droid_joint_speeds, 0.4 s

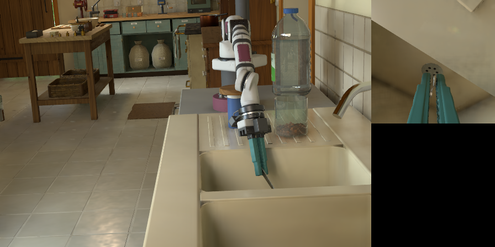R joints 45 81 39 -2 43 -48, 480 -448 825, 35 -22 -91, 28 95 -12, 8. Camera 1400 -1573 1329, -71 66 -25, 69 72 -5

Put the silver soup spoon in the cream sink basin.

[0.00, 0.22, -0.27, -0.02, 0.05, 0.01, 1.00]
